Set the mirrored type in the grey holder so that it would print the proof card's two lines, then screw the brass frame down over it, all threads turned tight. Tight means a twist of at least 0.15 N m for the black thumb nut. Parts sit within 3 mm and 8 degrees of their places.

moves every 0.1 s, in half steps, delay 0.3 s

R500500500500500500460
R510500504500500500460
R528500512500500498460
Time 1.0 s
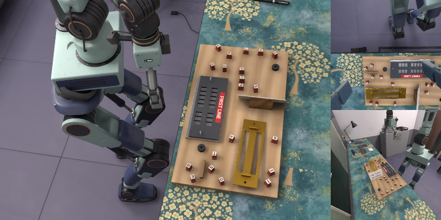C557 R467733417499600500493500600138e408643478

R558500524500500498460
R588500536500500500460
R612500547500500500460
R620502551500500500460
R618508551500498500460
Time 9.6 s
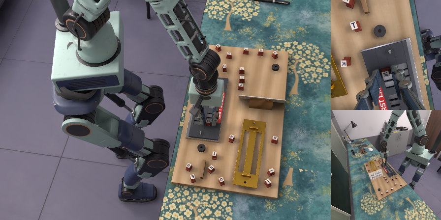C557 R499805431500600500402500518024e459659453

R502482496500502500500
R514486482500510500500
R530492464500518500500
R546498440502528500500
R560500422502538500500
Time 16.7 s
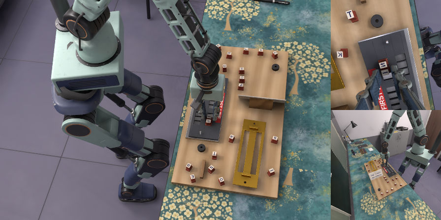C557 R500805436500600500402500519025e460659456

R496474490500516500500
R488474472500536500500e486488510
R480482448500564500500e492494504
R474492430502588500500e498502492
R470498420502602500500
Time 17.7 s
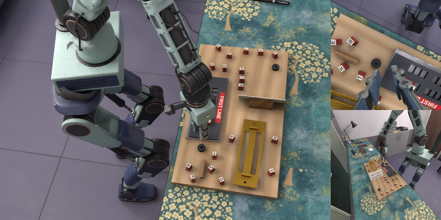C557 R492799414500600500459500591025e457658455

R476520438500580502500
R482520456498556500500
R490514480498526500500
R498508494498508500500
hold
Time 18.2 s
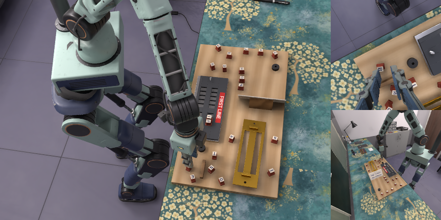C557 R484802394500600501544499590025e463664448

R500500500500500500500
hold
R500500500
R500504502
R500512502
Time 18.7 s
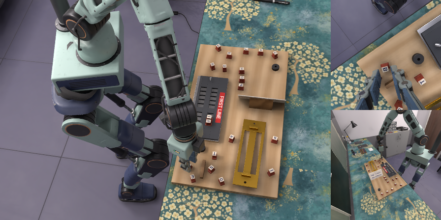C557 R484803393500600500551500586025e464666446

R498518500
R500520500
R500516500500498500500
R500508500
R500502500500500500485
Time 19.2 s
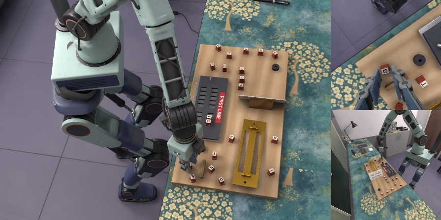C557 R483806393500600500550500586025e465667445

R500500500
hold
hold
hold
hold
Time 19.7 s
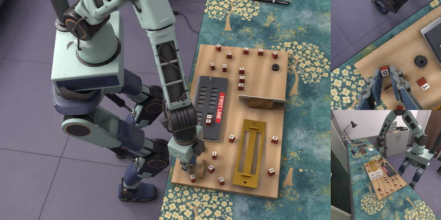C557 R484808393500600500550500587014e466668444

R500494500500500500496
R500482500500500500505e500492514
R500466502
R500454502
R504448510500486500500
R510450528500466500500
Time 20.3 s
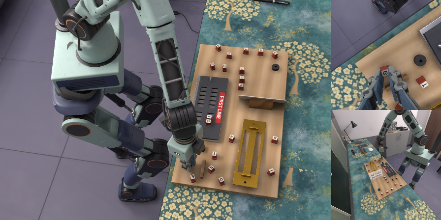C557 R483805393500600500550500587013e465668445

R520462554500440500500
R528478576500412502500
R534492590500396502500
R538498596500392500500
R538500596500390500500
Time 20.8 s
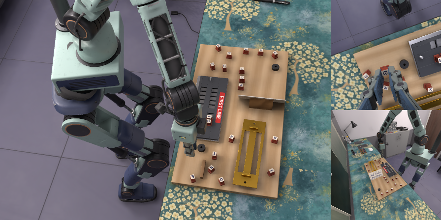C557 R487793401500600500518500598013e459659453

R538500598500386500500
R536506594500390500500
R532516586502400500500
R526526566502422500500
R516534542502450500500
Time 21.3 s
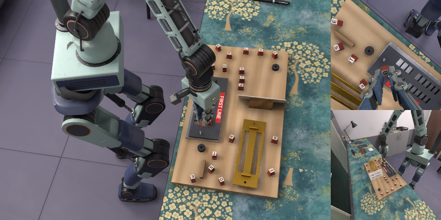C557 R496792427500600499424500565013e453654461

R508532522502476498500
R504524506500492498500
R500514500
hold
hold
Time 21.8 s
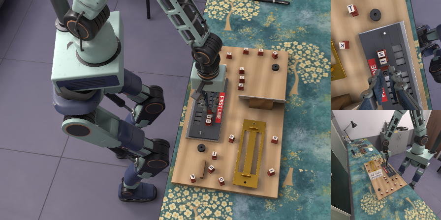C557 R501800440500600500402500519013e457656461

hold
R500504498
R500508498
R500510498
R498512500
R500512500
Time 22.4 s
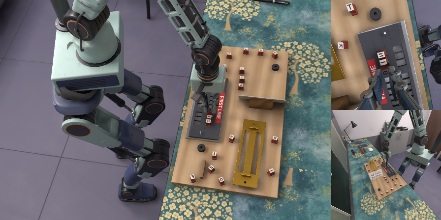C557 R501801440500600500402500519013e459657460

R500510500
R500506500
hold
hold
R500500500500500500511
